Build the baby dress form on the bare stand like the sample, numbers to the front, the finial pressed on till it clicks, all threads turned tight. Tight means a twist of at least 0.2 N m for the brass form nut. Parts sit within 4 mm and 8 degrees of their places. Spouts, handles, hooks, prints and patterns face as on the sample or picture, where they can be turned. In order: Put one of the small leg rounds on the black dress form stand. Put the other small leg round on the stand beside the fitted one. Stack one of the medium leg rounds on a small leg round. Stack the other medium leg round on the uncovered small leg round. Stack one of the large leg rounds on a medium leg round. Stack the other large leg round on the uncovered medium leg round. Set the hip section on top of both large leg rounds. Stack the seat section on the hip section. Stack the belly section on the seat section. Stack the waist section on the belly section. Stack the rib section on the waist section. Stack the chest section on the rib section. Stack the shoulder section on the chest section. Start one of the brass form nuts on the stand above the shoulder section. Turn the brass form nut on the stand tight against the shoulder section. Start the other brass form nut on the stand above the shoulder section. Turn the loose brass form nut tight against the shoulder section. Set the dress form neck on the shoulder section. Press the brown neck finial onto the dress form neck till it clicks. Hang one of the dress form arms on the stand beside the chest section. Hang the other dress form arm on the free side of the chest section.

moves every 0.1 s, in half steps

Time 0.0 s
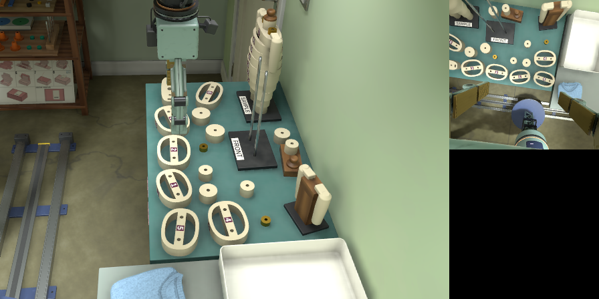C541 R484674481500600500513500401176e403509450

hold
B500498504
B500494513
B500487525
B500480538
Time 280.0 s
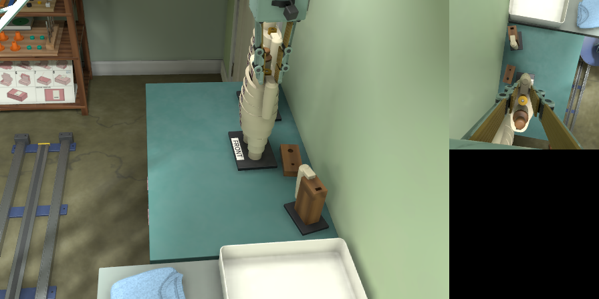C541 R541670518503600500401503484034e446553452

hold
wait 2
R500482500
R500466497
R506458488500498500500
R517468476500496500500
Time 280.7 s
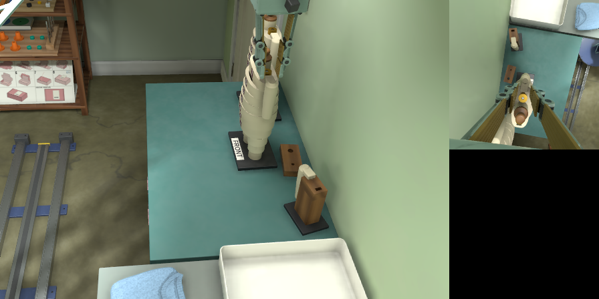C541 R541665517503600500401503484034e445552451

R533484454498492501500
R545498433496488501500
R555522419494482502500
R557544415494480502500
R556562417494480502500
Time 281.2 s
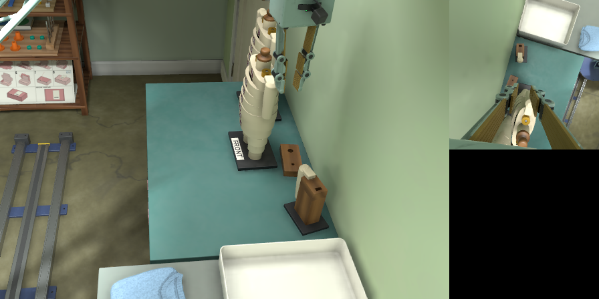C541 R553667500502600498404501471034e452554444

R551570424494482499500
R546580430494488499500
R542586435496494498500
R537588446
R529582455
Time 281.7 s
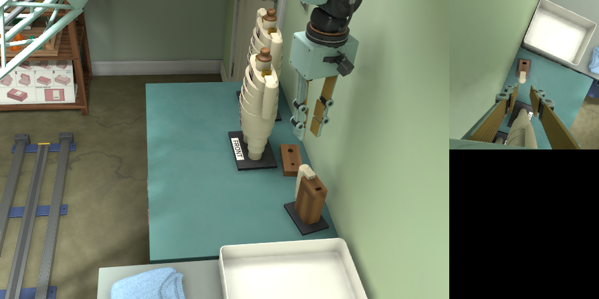C541 R565688482501600495408499462034e464564438

R523570466
R517560473
R513546481
R508536487
R505524494
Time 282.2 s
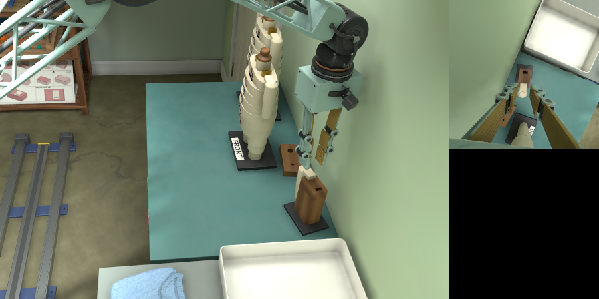C541 R569703475502600495407499462034e469570436

R502512496
R502504499
hold
hold
hold
R500516500
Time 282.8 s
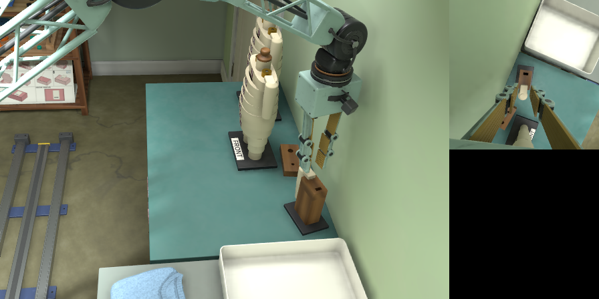C541 R570704475502600495407500462034e470571436

R500530500500502500500
R501536502
R498530501
R498522501
R500516500
